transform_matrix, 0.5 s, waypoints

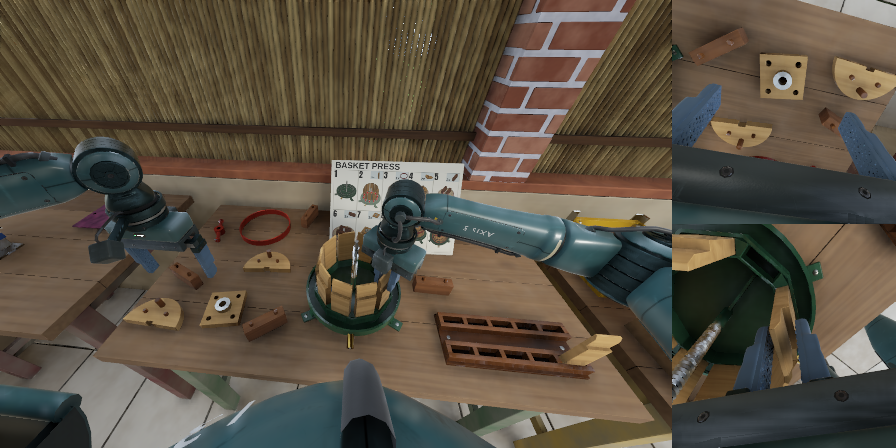R 421 -72 159, 0 0 -100, -59 -80 0, 22. L 359 329 235, 0 0 -100, 0 100 0, 110. Base. Camera 114 8 574, 76 7 -64, 9 -100 0
right matrix: 0.804 -0.595 0.001 0.421 -0.595 -0.804 0.004 -0.072 -0.002 -0.003 -1.000 0.159; gripper: 0.022
left matrix: -1.000 0.000 0.000 0.359 0.000 1.000 0.000 0.329 0.000 0.000 -1.000 0.235; gripper: 0.110
base: 0.000 0.000 0.000

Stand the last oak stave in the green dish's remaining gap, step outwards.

right matrix: 0.794 -0.609 0.001 0.420 -0.609 -0.794 0.005 -0.080 -0.002 -0.004 -1.000 0.202
